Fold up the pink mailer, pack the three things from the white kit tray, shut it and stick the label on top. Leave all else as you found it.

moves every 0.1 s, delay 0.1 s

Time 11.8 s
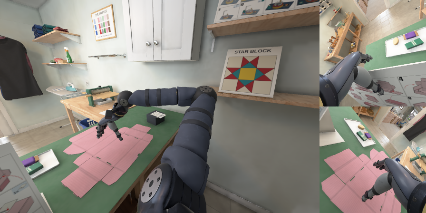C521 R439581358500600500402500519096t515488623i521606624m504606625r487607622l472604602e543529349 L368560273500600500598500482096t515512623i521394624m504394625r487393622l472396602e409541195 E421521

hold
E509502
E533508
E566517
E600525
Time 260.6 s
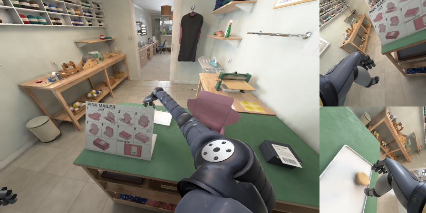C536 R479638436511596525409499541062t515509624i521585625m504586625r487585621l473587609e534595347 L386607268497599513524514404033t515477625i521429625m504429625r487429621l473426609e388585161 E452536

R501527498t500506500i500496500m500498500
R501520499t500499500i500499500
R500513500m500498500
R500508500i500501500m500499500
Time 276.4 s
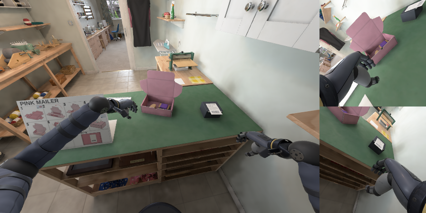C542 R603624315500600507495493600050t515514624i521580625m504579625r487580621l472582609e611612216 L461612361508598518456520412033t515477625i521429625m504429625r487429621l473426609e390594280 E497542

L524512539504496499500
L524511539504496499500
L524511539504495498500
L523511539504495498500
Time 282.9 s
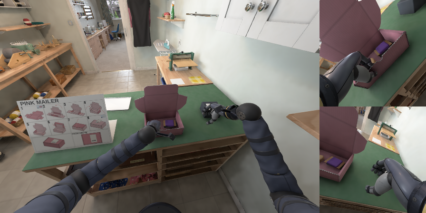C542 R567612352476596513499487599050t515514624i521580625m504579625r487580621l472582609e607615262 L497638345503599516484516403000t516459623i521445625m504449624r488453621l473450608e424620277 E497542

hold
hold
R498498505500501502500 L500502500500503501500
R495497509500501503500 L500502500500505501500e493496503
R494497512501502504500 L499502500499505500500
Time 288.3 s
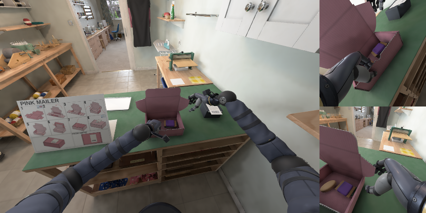C542 R547611374447585506491488599051t515515624i521581625m504579625r487580621l472582609e611598282 L497638345506599515466516407000t515458623i520444625m505449625r488454620l473450608e418617278 E497542

R484508475506502507500i500497500 Lt494471484i499526486m500504498r500502499
R478506485510503510500
R473502496512504511500i501495500
R469499505513504510500i501495500
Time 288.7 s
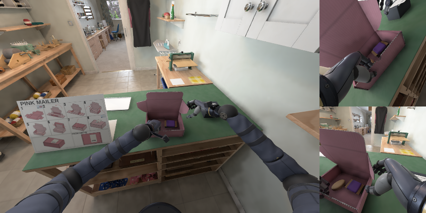C542 R541613365439577517497477597051t515514624i520582625m504579625r487580621l472582609e614603270 L497638345506599515466516408000t515459623i520445625m505449625r488455620l473450608e417617278 E497542

R467499512515505509500i502494500
R469500515514506507500
R480500511509504504500
hold
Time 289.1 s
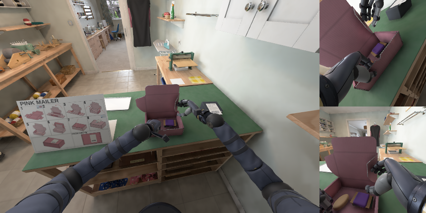C542 R529612370432564536509459591048t515514624i521576625m504579625r487580621l472582609e603616267 L497638345506599515466516407000t515458623i520444625m504449625r488455619l473450608e417617278 E497542

Ri501501500
Ri501502501
Ri500503501
Ri500504501
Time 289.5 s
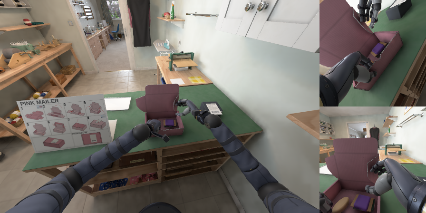C542 R528612371432564537509458590048t515514624i522576625m504579625r487580621l472582609e600618267 L497638345506599515466516407000t515458623i520444625m504449625r488455619l473450608e417617278 E497542

Ri500504500
R495502507502500501500
R487504519506501502500i500503500
R482507528509503503500i500503500 Lt495471485i499527486m500503499r501502499
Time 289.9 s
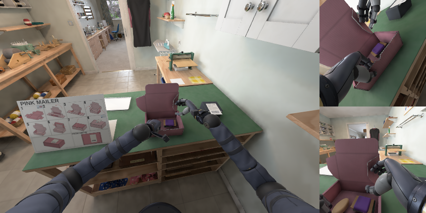C542 R527612373432562539510455589049t515514624i522578626m504579625r487580621l472582609e599618268 L497638345506599515466516407000t515458623i520444625m504449625r488455619l473450608e417617278 E497542

R482511531510505503500
R485512528509506503500
R490510522506505502500
R498505508501502501500i499499500r500503501
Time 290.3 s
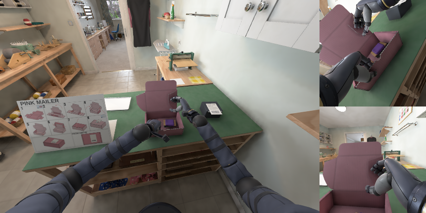C542 R520615385432553551518444581051t515514624i522581626m504579625r488577621l472582609e585624272 L497638345506599515466516407000t515458623i520443626m504449625r489456619l473450608e417617278 E497542

R507499488495498499500r500504501
R514494473491496497500r499505501
R518491466489494496500i500499500
R520492466487493494500r500501500
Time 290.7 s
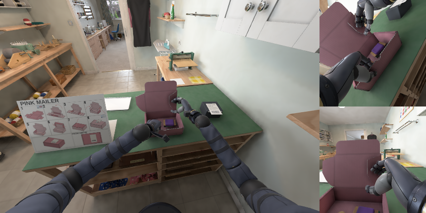C542 R523614379432558545514450585050t515514624i521579626m504579625r487581622l472582609e588623270 L497638345506599515466516407000t516458623i520443626m504449625r489456619l473450608e417617278 E497542

R522495471486493491500r500499500
R524495476487494490500
R527495480488495490500
R530493484490496491500r500499500
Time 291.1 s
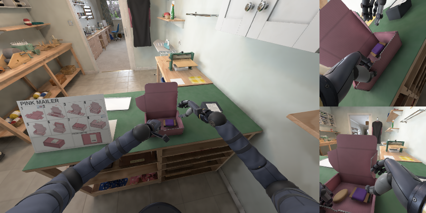C542 R533612366437573528502466594050t515514624i521579626m504579625r487581622l472582609e605613268 L497638345506599515466516407000t516458623i520444626m504449625r489456619l473450608e417617278 E497542

R533489489491497492500
R527490493493498494500
R513494497
hold
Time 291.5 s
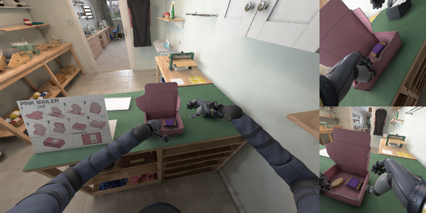C542 R545609362444581517496476597050t515514624i521579626m504579625r487580622l472582609e617602267 L497638345506599515466516407000t516458623i520444626m504449625r489456619l473450608e417617278 E497542

R500500500500500499500
hold
hold
R502501502501496499500t500503500i500498500r500497500l500497500
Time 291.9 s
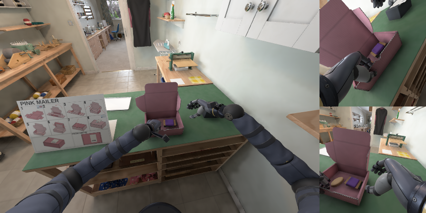C542 R545609361445582517495477597050t515514624i521579626m504579625r487580622l472582609e618601267 L497638345506599515466516407000t516458623i520444626m504449625r489456619l473450608e417617278 E497542

R505501503503492498500t501510499i500494499m500498500r500494500l500495500
R507502503504490497500t500505500i500495500m500496500r500495500
R506503502505490497500t500504500i500495500m500496500r500495500l500495500
R505503502506490497500t499502500i500496500m500496500r500496500l500496500
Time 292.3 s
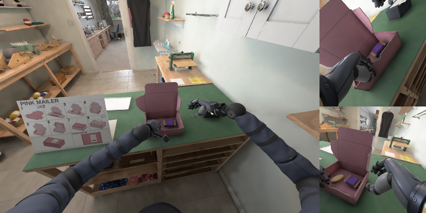C542 R547610362446583514483473595040t516521624i521574625m504576625r487575622l472577609e620598267 L497638345506599515466516407000t516458623i520444626m504449625r489456619l473450608e417617278 E497542

R504503502506491498500i500495500m500496500r500495500l500495500
R504504502506491498500t500503500i500496500m500496500r500496500
R503504502506490498500t500503500i500495500m500496500r500495500l500495500
R502504501507490498500t500503500m500496500
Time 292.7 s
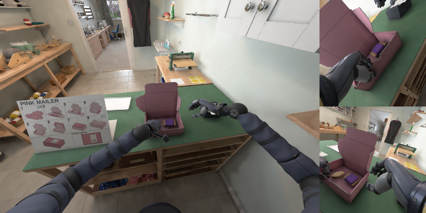C542 R549611363447583514469465589032t515523624i521569625m504572625r487569622l472572609e621597267 L497638345506599515466516407000t516458623i520444626m504449625r489456619l473450608e417617278 E497542

R501504501508490498500t500503500i500495500m500496500r500496500l500495500
R500506501509490498500t500503500m500496500
R499506501510490498500t500503500i500496500m500496500r500496500l500496500
R498507501512490499500t500504500m500496500
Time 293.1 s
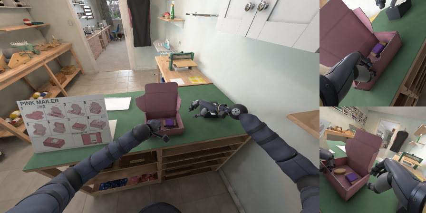C542 R549613363447583517455456578024t515527624i521564625m504567625r487565622l472567609e620598267 L497638345506599515466516407000t516458623i520444625m504449625r489456619l473450608e417617278 E497542

R497507501514490499500i500496500m500496500r500496500l500496500
R496509502515490499500t500504500m500496500
R496509502516489500500t500504500i500496500m500496500r500496500l500497500 Lt496471484m500502499r500502499
R496510502515489500500t500504500m500496500
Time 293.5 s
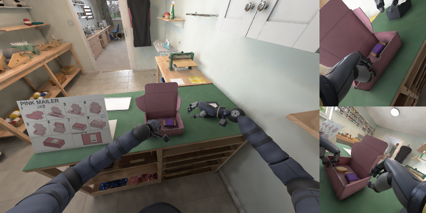C542 R548616364445579526444442560015t515531624i521560625m504562625r487561622l472562609e616604266 L497638345506599515466516407000t516458623i520444626m504449625r489456619l473450608e417617278 E497542

R496510503514489501500t500504500i500497500m500496500r500497500l500497500
R495511503513488501500t500504500
R495511503511488502500t500505499i500496499m500499500r500498500l500497500
R495510504509487503500t501515495i500491497m500497499
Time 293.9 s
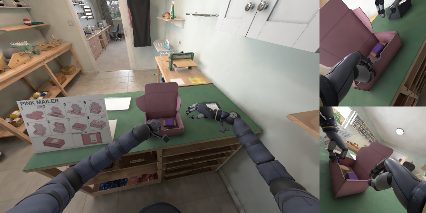C542 R545620365438572531437430534006t515536624i521556625m504558625r487557622l472559609e606613268 L497638345506599515466516407000t516458623i520444626m504449625r488456619l473450608e417617278 E497542

R495510504507487503500t500503500i500495500m499496500r500495500l500495500
R494511503504486505500r500494500l500495500
R493512502503485506500t499498502i500497501m500496501l500495500
R491513502501485507500t500502501i500498500m500496500
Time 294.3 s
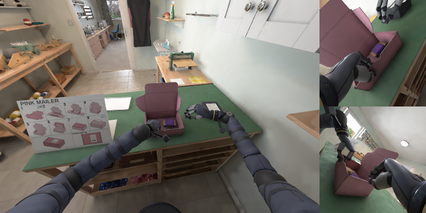C542 R543624366428565524437424517000t515539624i521552626m504554625r487553622l472554609e600614274 L497638345506599515466516407000t516458623i520444626m504449625r488456619l473450608e417617278 E497542

R491512502500485507500t500504500
R494507501500490505500t501505498i500496498m500498499
Rt501509497i500496498m500498499
Rt501505499i500499500m500499500
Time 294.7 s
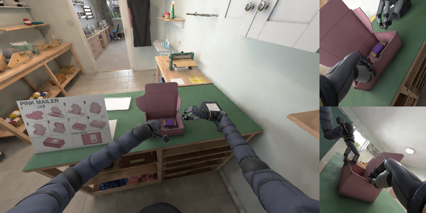C542 R540628366420558512442419506000t515540625i521549625m504550625r487551622l472553609e591612285 L497638345506599515466516407000t516458623i520444626m504449625r488456619l473450608e418617278 E497542

Rt501506499i500499500
Rt501505499
Rt501504499i500499499
Rt501503499i500499499
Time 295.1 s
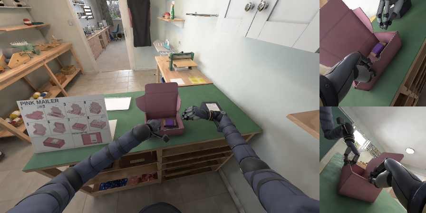C542 R540628366420559512442419506000t514541625i521550626m504550625r487551622l472553609e591612285 L497638345506599515466516407000t516458623i520444626m504449625r488456619l473450608e417617278 E497542

Ri499498499
Rt501504499i499497499
R500502500t501504499 Lt496472485i498526486r501503498
R498508500500501500500 L500504499
R496513500
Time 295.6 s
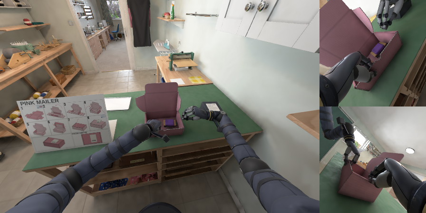C542 R540628366420559512441419506000t515541624i521552626m504550625r487551622l472553609e591612285 L497638345506599515466516407000t516458623i521443626m504449625r489456619l473450608e417617278 E497542

R496514500 L500503499i497525488m500501500
R497512500i500494498m500498499r500496500l500497500 L500502500
Rt501507497i500492497l500496500
Rt501505498m501496499
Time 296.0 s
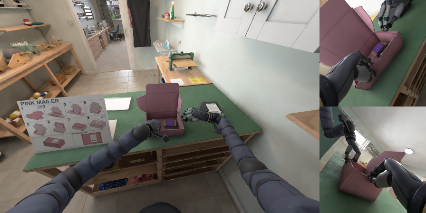C542 R539631366419558513443418506000t515543624i521551626m503553625r487549622l472551609e589613286 L497638346506599515466516407000t516458623i522443626m504449625r489456619l473450608e417617279 E497542

hold
hold
R496511492498498499500 L498502498500505501500
R496511484498496498500e506504490 L495502495500509501500
R496511479499495498500e508505487 L493502494500511500500
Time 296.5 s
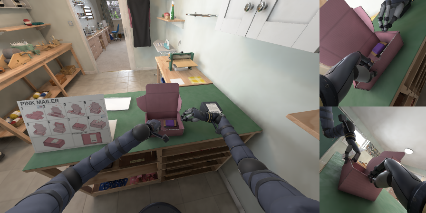C542 R539631365419557513443418506000t514544623i522551626m504553626r487547622l472549609e590613285 L496638345506599515464516408000t517458623i522444626m504449625r489456619l473450608e416616278 E497542

R495511479499495499500 L494502495499511500500
R496511486 L497502497499507500500
R497511493
R497511497498498498500
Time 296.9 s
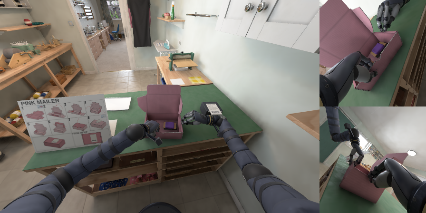C542 R539631359419557510443418503000t514544623i522552626m504554626r487547622l472549609e593615281 L494638343507599514453516413000t517459623i522444626m504450625r489457618l473450608e411614277 E497542

hold
Rt501501500i499493498
Lt497478490i498520491r500501499
Lt498492497i499507498
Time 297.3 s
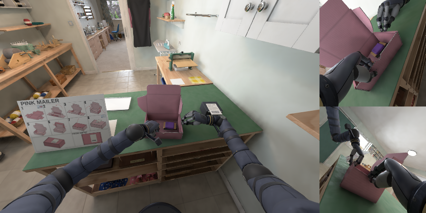C542 R539631359419557509443418503000t514543624i522551626m504555627r487547622l472549609e593615281 L494638343507599514453516413000t517459623i522444626m504450625r489457618l473450608e410614277 E497542

Rt502503499 Lt500501500i501499500m500499500r500499500l500499500
Lt501502500i504497500m500498500r500498500l500498500
Lt501503500i502497500m500496500r500497500l500496500
Rt502503499i499496499 Li501498500r500497500
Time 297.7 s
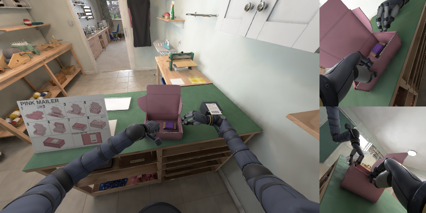C542 R539631359419557509443418503000t514542624i522550626m504556627r487547622l472549609e593615280 L494638343507599513452515413001t516461624i521442626m504449625r489456618l473450608e410614277 E497542

Li501498500
hold
Lt500503500i500497500m500494500r500493501l499494500
Rt501503499 Lt499504500i500498500m500493500r499490502l499493500
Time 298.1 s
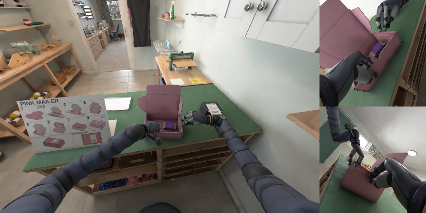C542 R539631358418557509443418503000t513542624i522549625m504556627r487547622l472549609e592615280 L494638342507599513452515414007t517463624i522439626m504444625r489452618l473445608e410614277 E497542

L499499501t499505501i499499500r499487503l500491501
Ri500497499 Lt499505501i499499500m500495500r499489502l500492501
L499498501t499505501i499498500m500496500r499491501l500493500
L500496501500496500500t499504500i500497500m500496500r500494500l500495500
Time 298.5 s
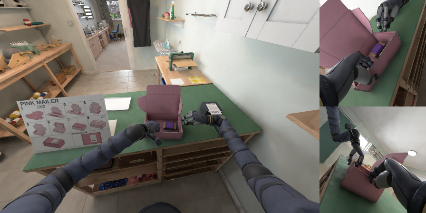C542 R539631358418557509443418503000t513542624i522549625m504556627r487547622l472549609e592615280 L494637342507599513452515414017t516469625i521437626m504437625r488438621l472435609e410614277 E497542

L500493501501492500500m500498500
L501490500501487500500t500503500i500497500m500497500r500497500l500497500
L500486500500483500500t500503500r500497501l500497500
L501483500500481500500t500503500i500498500m500497500l500497500
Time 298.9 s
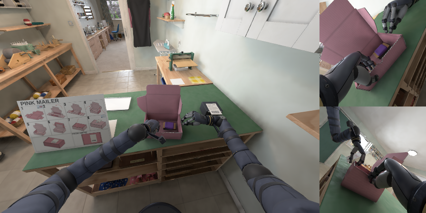C542 R539632358419557509442418502000t513542624i522549625m504557627r487547622l472549609e592615280 L494634342506599515465516408023t515472625i521434626m504434625r488434621l473431609e413616277 E497542

L500482500501482500500t500503500i500498500m500497500r500497500l500497500
L498481501501488499500t500503500i500497500m500497500r500497500l500497500
Rt501502499 L493480502500493498500t500503500e502495508
R496508498m500492497 L478478506499498495500t500504500i500496500m500497500r500496500l500497500
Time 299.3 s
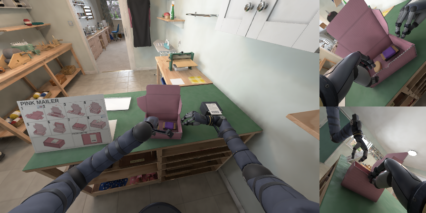C542 R538632358419557509443418502000t513542624i522549625m504557627r487547622l472549609e592615280 L493626342504598517486518403030t515476625i521431626m504430625r488430622l473428609e421617280 E497542

L464477510498501492500
L454479513498502490500t500504500i500496500m500496500r500496500l500496500
L451481517498502488500
L455483523498501488500t500504500i500496500m500496500r500496500l500496500
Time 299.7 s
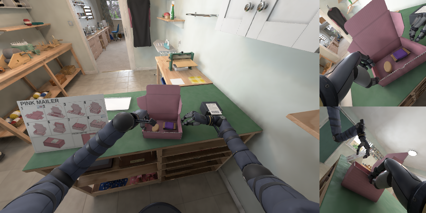C542 R539632358419557509443418502000t513541624i522548625m503556627r487547622l472549609e592615280 L479616346515598515487517402038t515480625i521427626m504427625r488426622l473424609e411613278 E497542

L460485528498500488500r500498500
L465487534499498488500t500504500i500496500m500496500r500496500l500496500
L468490539499495488500
L473495542499495491500t500503500i500498500m500497500r500497500l500497500
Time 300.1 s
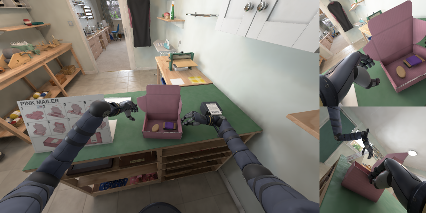C542 R539632358419557509442418502000t513541624i522548625m503556627r487547622l472549609e592615280 L463609359533594513492517402046t515483625i521423626m504423625r488422622l473420609e400609275 E497542

L479499543499496495500
L491504546500498498500
L501508545
L504507530
